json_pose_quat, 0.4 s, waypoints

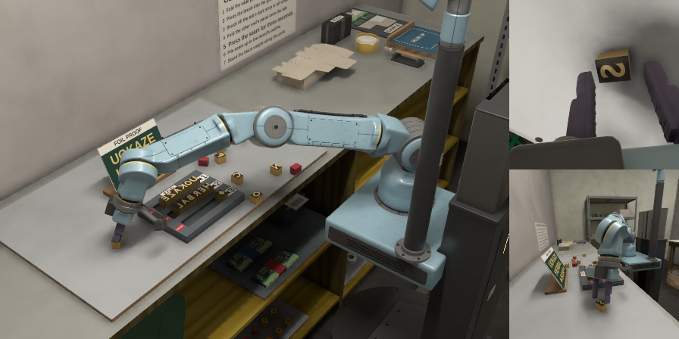R 486 660 53, 19 31 -93, 57 -81 -15, 38. Camera -496 1366 1064, 51 -64 -57, -78 -62 0
{"arm": {"position": [0.486, 0.660, 0.053], "rotation": [0.125, -0.940, -0.283, -0.141], "gripper": 0.038}}

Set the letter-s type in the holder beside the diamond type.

{"arm": {"position": [0.488, 0.663, 0.042], "rotation": [0.128, -0.942, -0.277, -0.140]}}
